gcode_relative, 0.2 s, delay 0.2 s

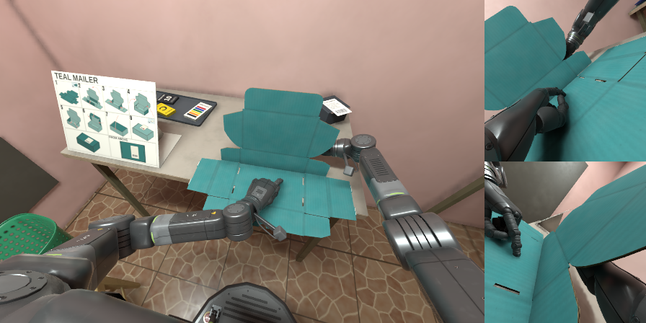R 610 -45 822, 8 55 -83, 13 82 55, 26, tips 52 105 74, 26 140 102, 4 153 102, -17 145 97, -40 123 85. L 446 16 781, 41 -14 -90, -87 24 -43, 0, tips 32 -81 90, 30 -111 121, 5 -39 64, -10 -37 59, -22 -38 54. Base. Head 14 46. Camera 98 20 1356, 63 17 -76, 24 -97 -1

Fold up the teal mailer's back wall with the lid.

T1 G91 G1 X-22.5 Y-6.3 Z-13.1 A-4.7 B0.6 C-0.8 S28.5
T1 M100 (thumb) 1.4 -0.6 0.1
T1 M100 (index) -0.2 1.8 -1.7
T2 M100 (thumb) 0.0 1.0 0.3
